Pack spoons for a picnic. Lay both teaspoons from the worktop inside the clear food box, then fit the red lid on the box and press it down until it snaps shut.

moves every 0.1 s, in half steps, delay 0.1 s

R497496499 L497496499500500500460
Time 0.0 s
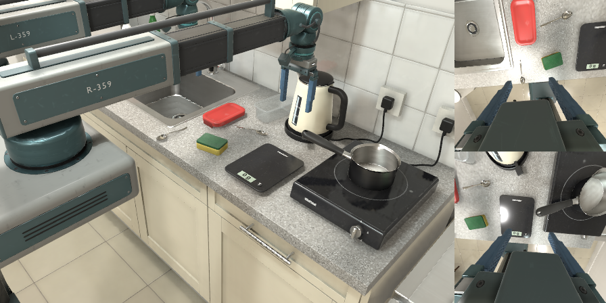C535 R547640512500600500570500428080e528577495 L467640570499600500569501428080e449577552

R497496482501504497500 L496496500501500497460
R496496455502510495500 L492496501505500496460
R493496424504514492500 L488496502506500493460
R491496403505518492500 L484494504507500491465
R493494396505520490500 L482494504509500490500
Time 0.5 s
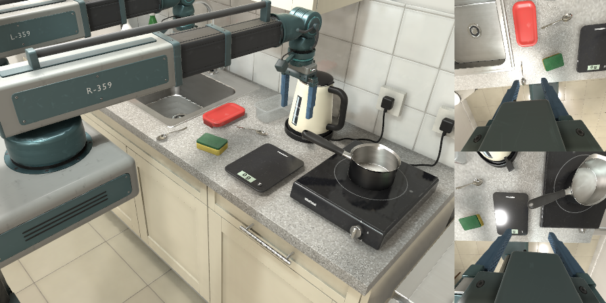C535 R546640501504600502564499423080e525577487 L465640571503600503569500428040e447577551

R492494394505522490500 L483494506509500490500
R492494394505522490500 L483494506509500490500
R494494393505522490500 L483494506509500490500
R492494394502520489500 L482492504509500490500
R492494394502520489500 L483492506509500490500
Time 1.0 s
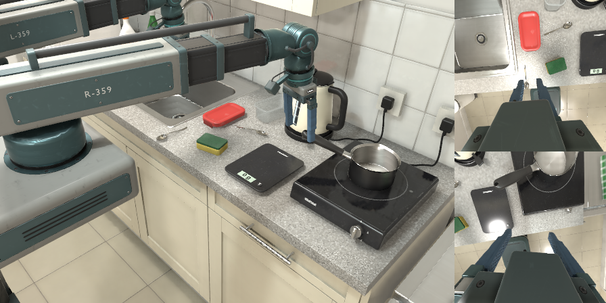C535 R545639473514599505547498412080e515577459 L461639573512599511569500428026e438577548

R492492394505520490500 L483492506510500492500
R492492394505522490500 L483490506510500492500
R492492394505522490500 L483490506509500490500
R492492394504520488500 L481490505509500490500
R492490394502520489500 L482488504509500490500
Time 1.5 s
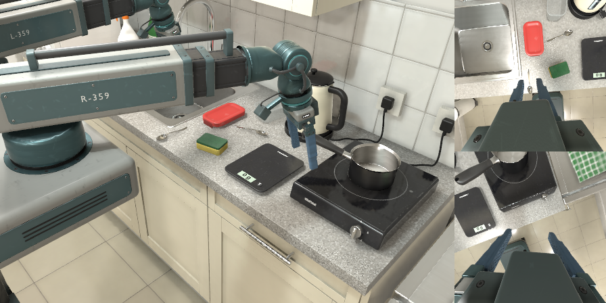C535 R543638444524597506529499404080e505577435 L457637574520596520569500428026e429577544

R492490394503522490500 L482488504509500490500
R493490402503520490500 L483488506507500491500
R493492419503516490500 L487490505506500493500
R494494445502512493500 L491492504505500496500
R497496469 L494494502503500497500
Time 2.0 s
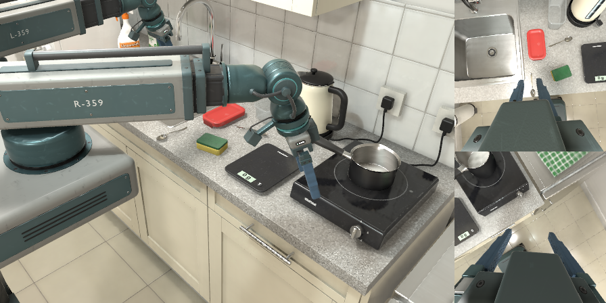C535 R541636419533594504512500401080e496577415 L453635576527593526569500427026e421577541

hold
hold
R497498499
L497498499
hold
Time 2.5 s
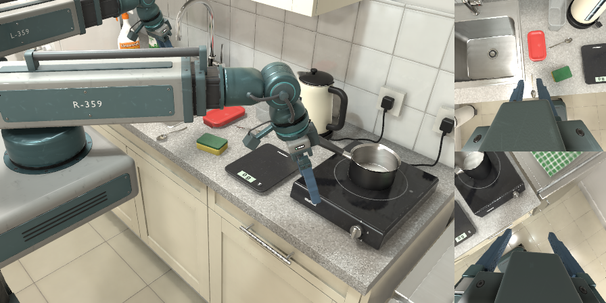C535 R541636417534594504510500401080e495577412 L453635576528592527569500427026e420577540

R497498499 L495498498
hold
hold
R497498499
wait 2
R497504499 L499502498
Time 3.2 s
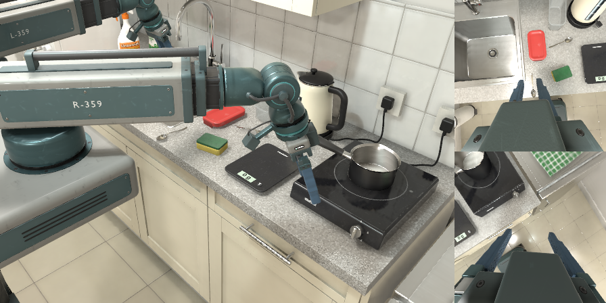C535 R541636417534594503511500401080e495577412 L452635576528592527569500427026e420577540

R497512499e500514500 L499512498e499514498
R497522499e500524500 L497522499e500524500
R499532498e500534500 L498530501e500534500
R499540498e502540499 L498540501e500540500
R498548501e503544501 L497548499e503544501
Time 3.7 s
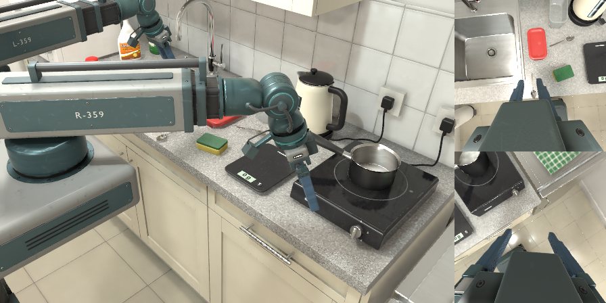C535 R541642417534594503511500401080e495582412 L453641576528592527569500427026e420582540

R498554501e507546502 L497554499e506546504
R497556499e507544502 L497554499e506544504
R497552499e504544500 L499552498e503544501
R497554499e502544499 L499552498e503544501
R499552498e503544501 L498552501e501544502
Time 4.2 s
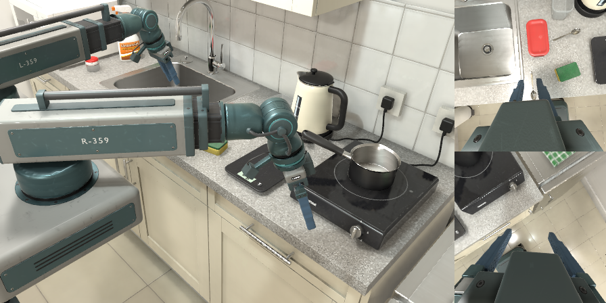C535 R541655417533594503511500401080e496594412 L453654576527593526569500427026e420594541

R500552500e502544499 L498550501e500544500
R498552501e500544500 L497550499e500544500
R497556499e503544501 L497554499e503544501
R497554499e502544499 L497554499e503544501
R499554498e502544499 L500554500e503544501
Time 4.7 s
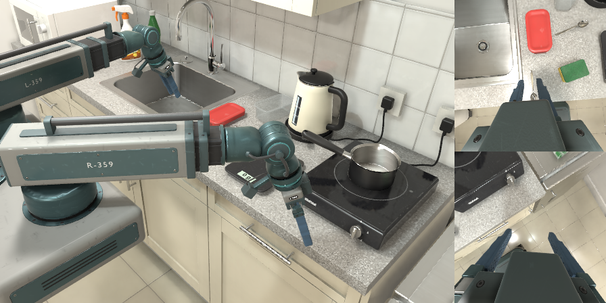C535 R541667417532595503511500401080e496607412 L452666576527593526569500427026e420607541

R497552499e500544500 L500552500e500544500
R497552499e500544500 L497552499e500544500
R498552501e500544500 L497550499e497544499
R500552500e503544501 L497550499e500544500
R500552500e503544501 L498552501e500544500
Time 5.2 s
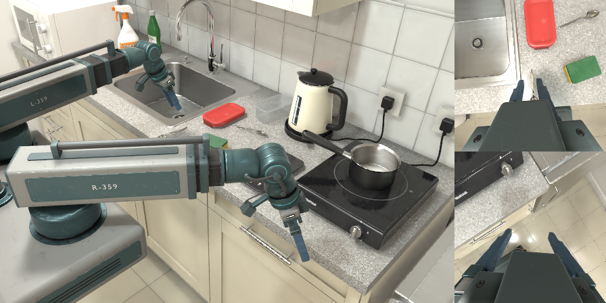C535 R541680417533594503511500401080e496619412 L452679576527593526569500427026e420619541

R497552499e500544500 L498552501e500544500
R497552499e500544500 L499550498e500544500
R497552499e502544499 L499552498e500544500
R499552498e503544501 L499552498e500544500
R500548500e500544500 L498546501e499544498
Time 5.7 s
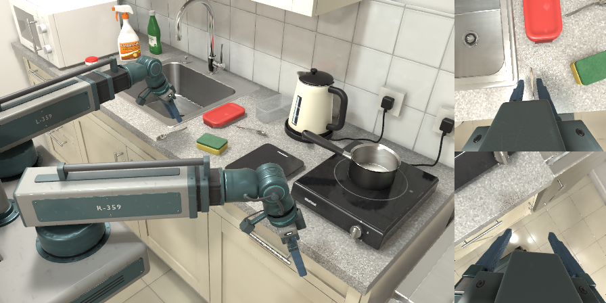C535 R541692417533594503511500401080e496632412 L453691576527593526569500427026e420632541

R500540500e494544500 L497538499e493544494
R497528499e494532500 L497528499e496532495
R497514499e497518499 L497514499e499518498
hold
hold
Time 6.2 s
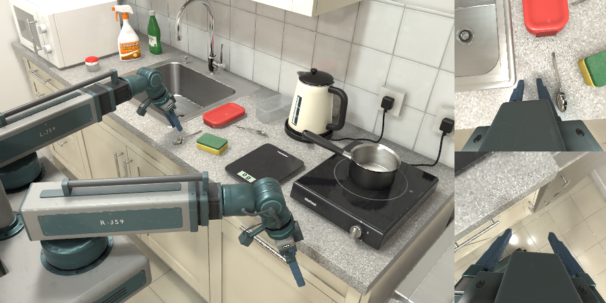C535 R541700417534594504511500401080e495641412 L452699576528592527569500427026e419641540

hold
L530498489500498500500
L558498478500496500500
L571498473500496500500
L567498473499496498500
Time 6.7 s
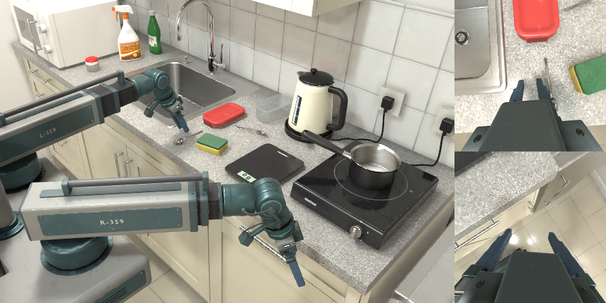C535 R541700417534594503510500401080e495641412 L460699573527592527570500429026e425641538

L544498481
L520498490
L505498496
hold
L498498501
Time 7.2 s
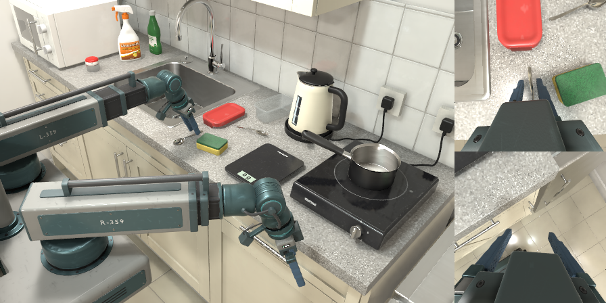C535 R541700417534594503511500401080e495641412 L469699570527592527571500430026e434641536

hold
L498498501500498500500
L497498503500488500500
L493498505502480499500
L495498504502486499500
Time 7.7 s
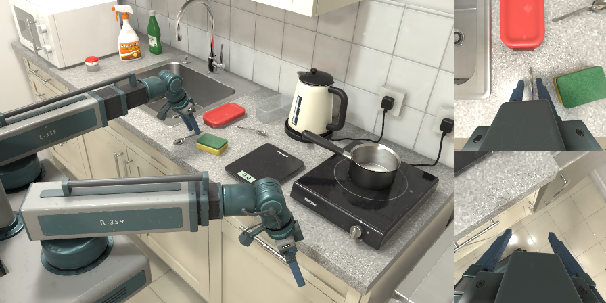C535 R541700417534594504510500401080e495641412 L469699570526592529575500434026e434641536

hold
hold
L497498499500500500500
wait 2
R497500499 L499500498
R497504499 L499504498
R498504501 L498506501
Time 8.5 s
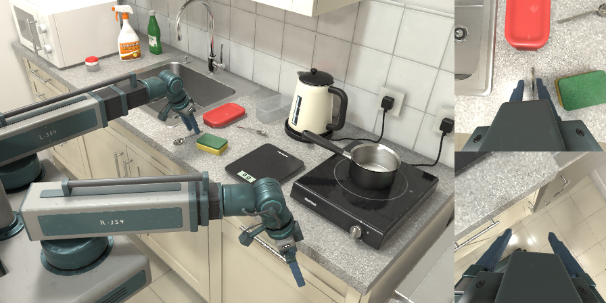C535 R541700417534594504511500401080e495641412 L468699571524592530578500437026e435641535

R500504500 L498506501
R499506498 L497506499
R497506499 L499506498
R498506501 L500506500
R498506501 L498506501
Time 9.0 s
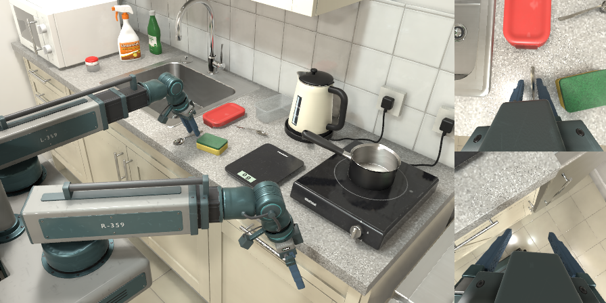C535 R541702417534594504511500401080e495643412 L468701571525592530578500437026e435643535

R499506498 L497506499
R498496501e500498500 L498498501e500498500
hold
hold
L499498498
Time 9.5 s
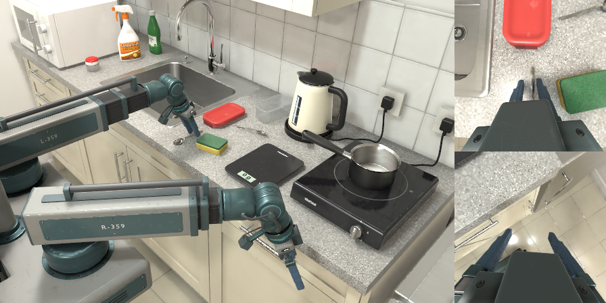C535 R541703417534594504511500401080e495644412 L468702571524592531578500437026e435644535

hold
L499498498500500500473
hold
hold
hold
hold
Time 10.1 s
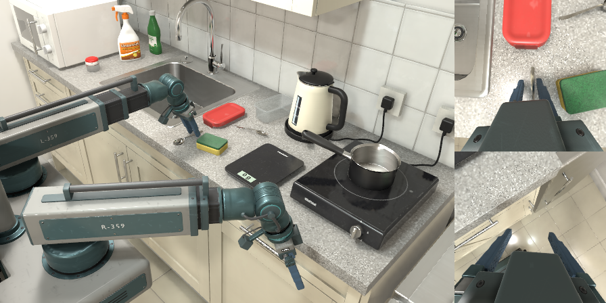C535 R541703417534594504511500401080e495644412 L468702571524592531578501437025e435644535

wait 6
L497498499
L498498501
hold
hold
hold
R499492498 L499492498
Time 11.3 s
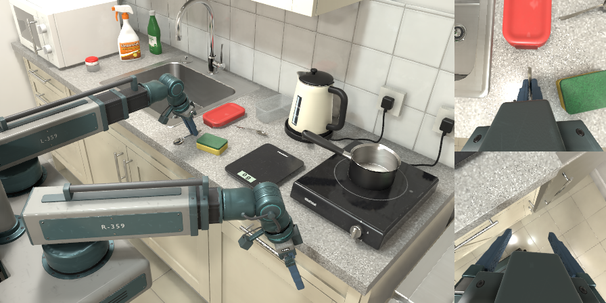C535 R541703417534594504511500401080e495644412 L468702571524592531578500437006e435644535

R499480498e500482500 L499480498e500482500
R498464501e500468500 L497464499e498468501
R498448501e496458500 L498450501e495458498
R497438499e491454499 L498440501e493454494
R497440499e493454498 L497440499e494454496
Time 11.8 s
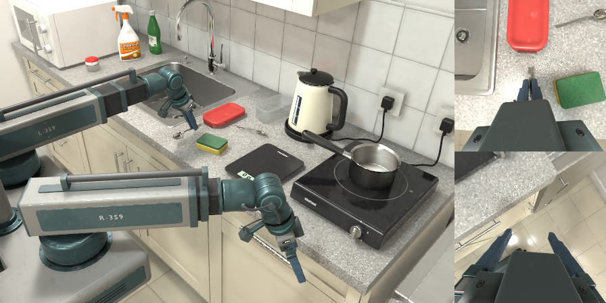C535 R541695417535594504511500401080e495638412 L469694571525592531578500437006e435638535

R499442498e497456499 L497442499e497456497
R500444500e500456500 L499444498e500456500
R498454501e506456500 L500454500e504456505
R498470501e507470502 L498470501e505470507
L498488501
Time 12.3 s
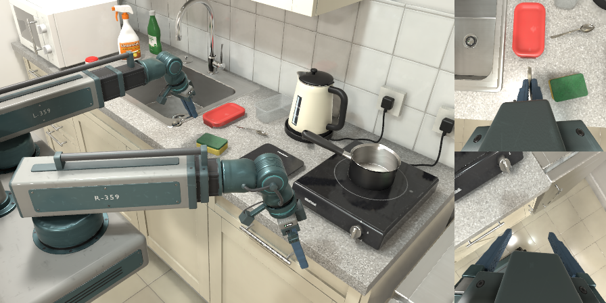C535 R541683417534594504511500401080e495625412 L469682571525592531578500437006e435625535

hold
hold
hold
L521498511500502500500
L548498525500504500500
L572498537500506500500
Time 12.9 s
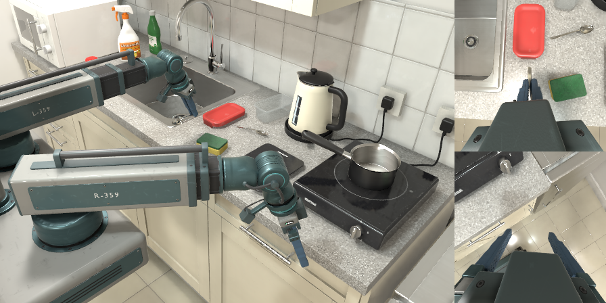C535 R541683417534594504511500401080e495624412 L470682572525592531577500437006e437624536

L583498544500508500500
L588498546500508500500
L588498546500508500500
L588496546502508499500
L588496546502508499500
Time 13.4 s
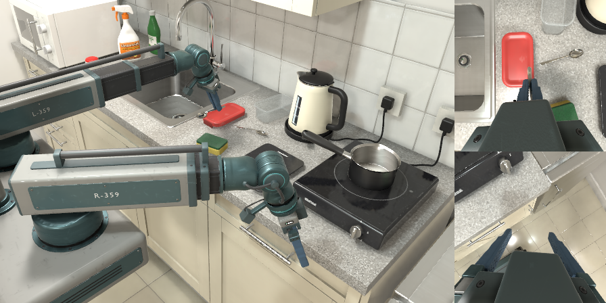C535 R541683417534594504511500401080e495624412 L492682583526592529573501432006e457624550

L585496545500508500500
L586496547500510500500
L586496547502510499500
L585496545502508499500
L587496544499508498500
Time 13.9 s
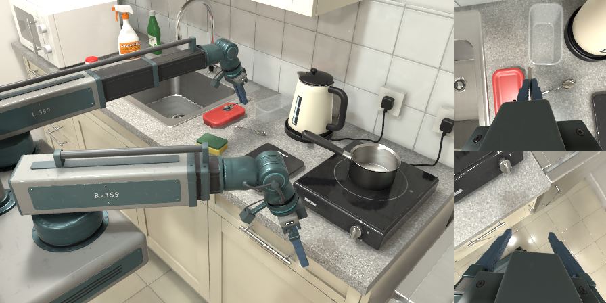C535 R541683417534594503511500401080e495624412 L516682596528592527567502426006e480624564

L588496546499508498500
L586496547500508500500
L583496544502508499500
L574496538502506499500
L559496531500506500500
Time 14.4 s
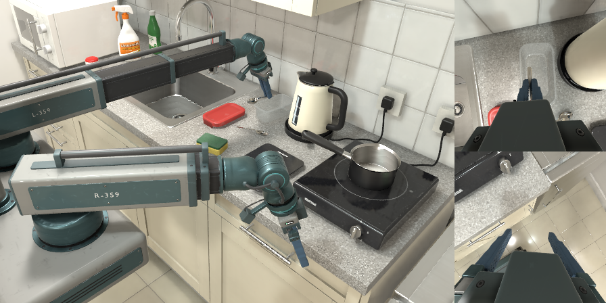C535 R541683417534594504511500401080e495624412 L540682609530592525561501421006e502624578

L535496519
L514496510
L503494501
hold
hold
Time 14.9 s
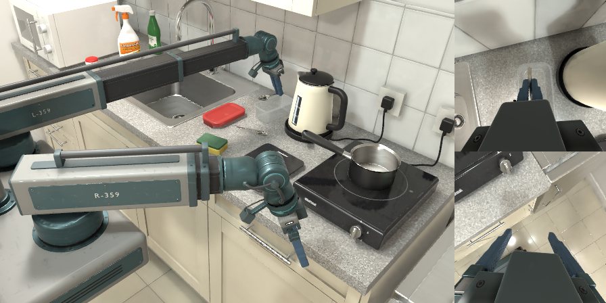C535 R541683417534594504511500401080e495624412 L549682614530592524559501419006e511624583

hold
R497502499 L497500499
R497514499e500518500 L497512499e500518500
R497530499e502532499 L498530501e503532501
R497546499e504542500 L498544501e503542503
R499554498e509546501 L498552501e506546504
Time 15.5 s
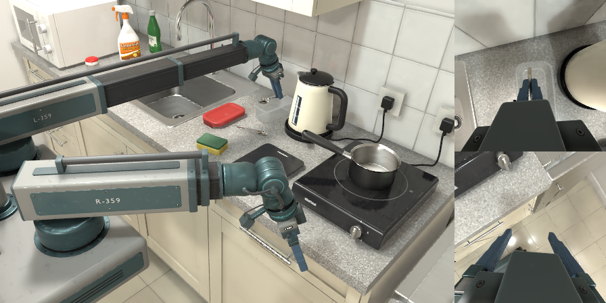C535 R541688417534594504511500401080e495628412 L549687614530592524559501419006e511628583

R500554500e509544501 L497554499e506544504
R498552501e504544500 L497552499e503544503
R497546499e498544501 L497544499e499544498
R497532499e494538500 L497530499e493538494
hold
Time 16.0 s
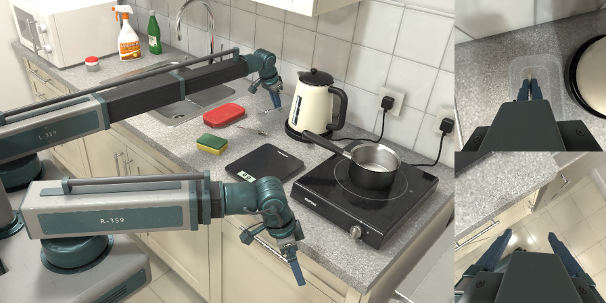C535 R541701417533594503511500401080e496640412 L549700614530593524559501419006e512640584

hold
hold
hold
hold
L498496501500500500513
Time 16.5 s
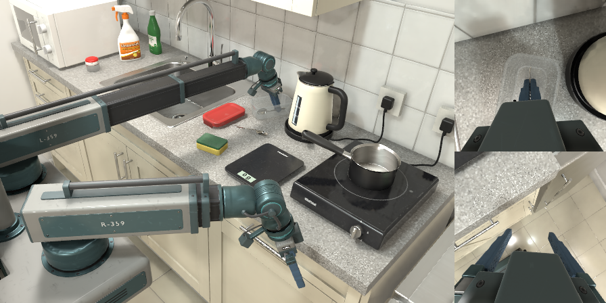C535 R541701417534594503510500401080e495642412 L549700614530592524559502419001e511642583

hold
hold
hold
hold
hold
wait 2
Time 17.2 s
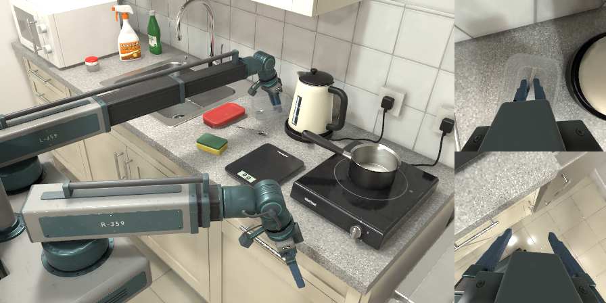C535 R541701417534594504511500401080e495642412 L549701614530592524559502419014e511642583

hold
hold
hold
L497496499
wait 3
R497490499e500494500 L499488498e499494498
R497476499e500478500 L499474498e499478498
R497458499e498464501 L497456499e499464498
R498446501e496456501 L497444499e495456498
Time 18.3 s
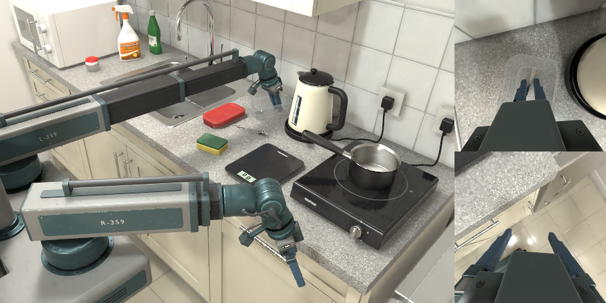C535 R541700417534594504511500401080e495640412 L549699613530592524559502419014e511640583

R498440501e494454500 L497438499e494454496
R497440499e494456500 L498438501500500500500e494456496
R497442499e497456499 L498442501e497456499
R497452499e506456500 L497452499e506456504
R500470500e509470501 L497470499e507470506
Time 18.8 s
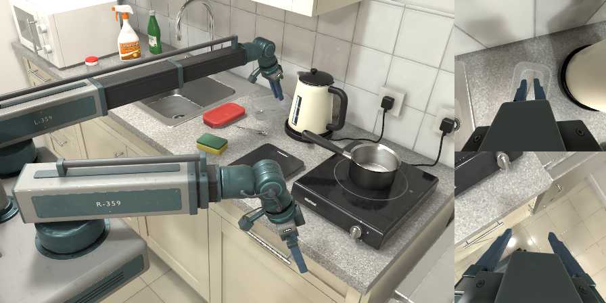C535 R541687417535593504511500401080e494628412 L549686614532591525559502420014e510628582

hold
hold
hold
hold
L489496489500510500512
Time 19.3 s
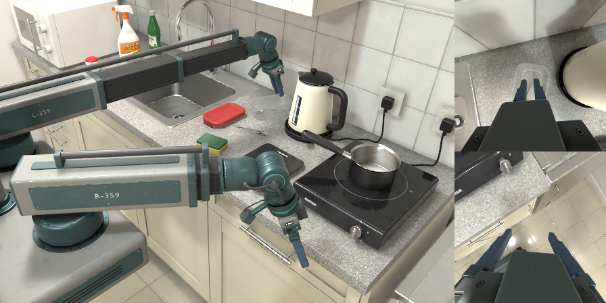C535 R541683417534594504511500401080e495624412 L549682613530592524559502419014e511624583

L479496478500522500500
L469496469500530500500
L465496464500534500500
L462496461500538500500
L461496459500538500500
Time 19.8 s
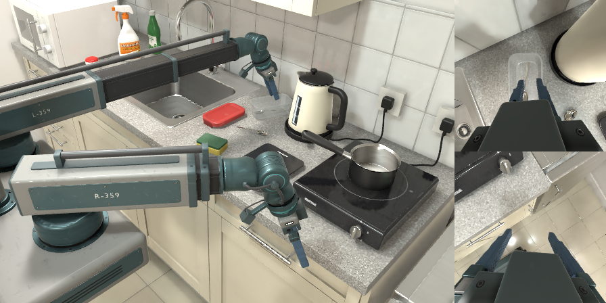C535 R541683417534594504511500401080e495624412 L543682607535592516539502408026e503624581

L464496460500538500500
L464498460498538501500
L462498461498536501500
L460496462500536500500
L460496462500538500500
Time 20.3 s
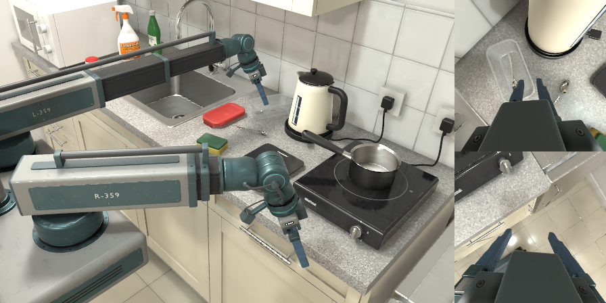C535 R541683417534594504511500401080e495624412 L533682596538592503505501400026e492624578

L462498461500538500500
L462498461499538503500
L461498459498538501500
L462496461500536500500
L460496462500536500500
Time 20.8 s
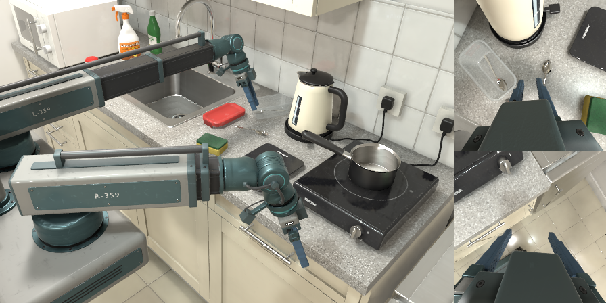C535 R541683417534594504511500401080e495624412 L523683585536593489469500405026e483624576

L466496466500532500500
L473498474500526500500
L483498483498516501500
L490498491498508501500
hold
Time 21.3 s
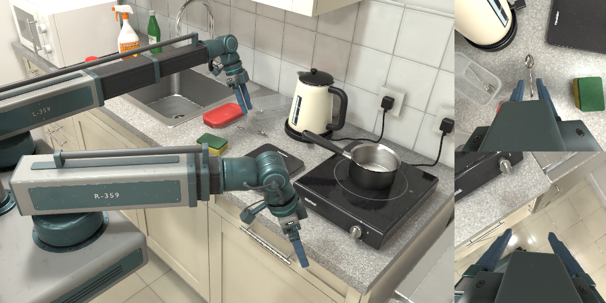C535 R541683417534594503510500401080e495624412 L517683578532593480448500414026e478624574

hold
L497496499
hold
R497498499 L497498499
R497508499e500510500 L497508499e501510497
R497524499e500526500 L497524499e502526499
R497540499e502540499 L497540499e502540499
R497550499e504546500 L497550499e503546497
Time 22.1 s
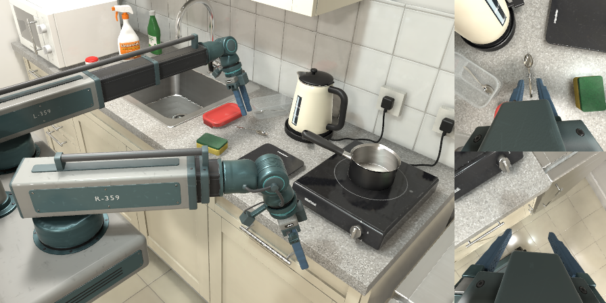C535 R541686417534594504511500401080e495627412 L516685578532593480448500415026e478627574

R497550499e504546500 L497552499e505546496
R497546499e503544501 L498546501e502544499
R497536499e496540500 L498534501499500498500e498540501
Re498522501 L497518499e498522501
Le500504500
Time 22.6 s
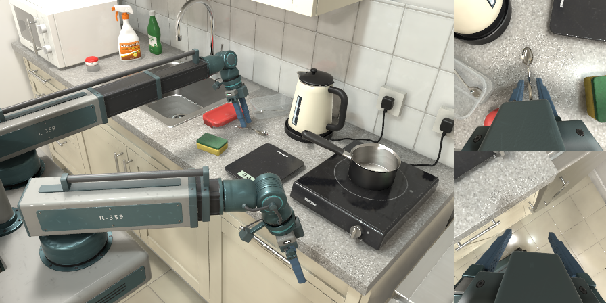C535 R541698417534594503511500401080e495639412 L516697578532593480448500415026e478639574

hold
hold
hold
R500502500 L499502498
R498512501e500514500 L497512499e500514500
R497520499e500524500 L497520499e500524500
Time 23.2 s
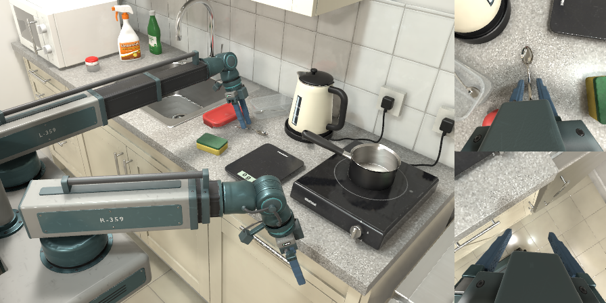C535 R541699417534594503511500401080e495640412 L516698578532593480448500415026e478640574

R497520499e500522500 L498518501e500522500
L498508501
hold
hold
hold
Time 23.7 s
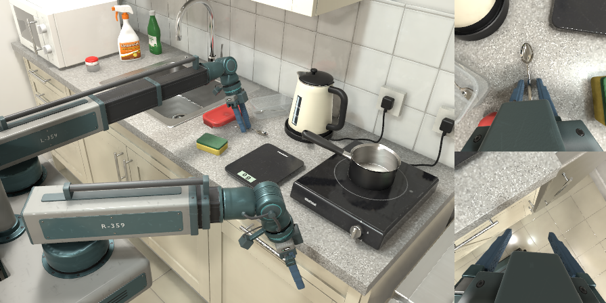C535 R541703417534594503511500401080e495644412 L516702578532593480448500415026e478644574

L499498498500500500474
hold
hold
hold
hold
hold
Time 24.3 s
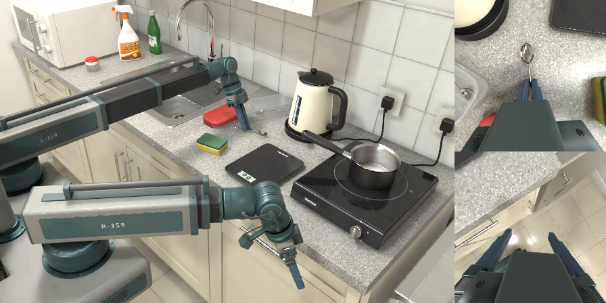C535 R541703417534594503511500401080e495644412 L516702578532593480448500415006e479644574

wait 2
R497496499 L497496499
R497488499e500490500 L497486499e497490499
R497470499e500474500 L497470499e497474499
R497454499e498460501 L497452499e496460501
R497442499e496454500 L497442499e494454502
R500440500e494454500 L497440499e493454503
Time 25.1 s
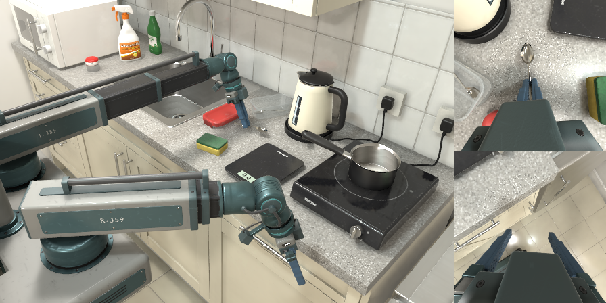C535 R541698417534594504511500401080e495639412 L516697578532593480448500415006e478639574

R500440500e496456500 L497438499e494456502
R497442499e498456501 L498442501e498456501
R497448499e502456499 L498448501e504456499
R497462499e509462501 L499462498e507462495
hold
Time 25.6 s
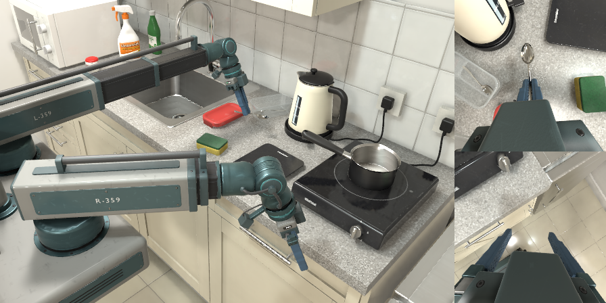C535 R541685417535594504511500401080e494626412 L516684578533592480448500415006e478626574

hold
hold
hold
L506496511500490500500
L515496522500478500500
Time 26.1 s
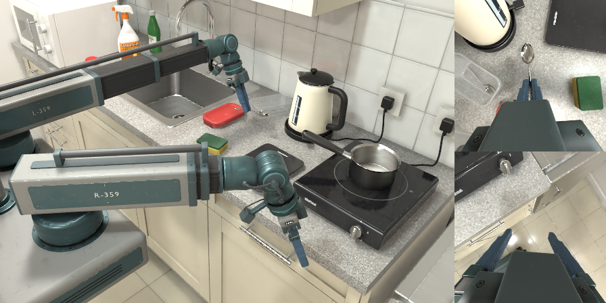C535 R541683417534594503511500401080e495624412 L516682578532593480448500415006e478624574

L525496531500470500500
L529496536502464499500
L530496540502462499500
L529496538500462500500
L530496540500462500500
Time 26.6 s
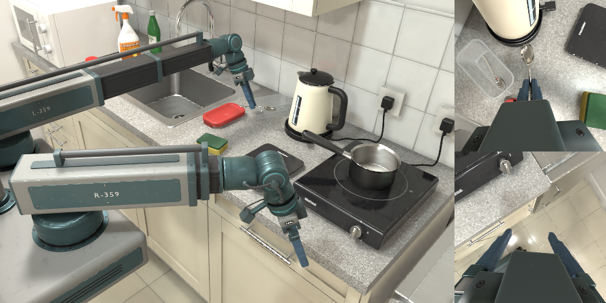C535 R541683417534594504511500401080e495624412 L523682587536593490473500404006e483624576

L529496538500462500500
L529496538502460499500
L530496540502460499500
L530496540499462498500
L527496537499464498500
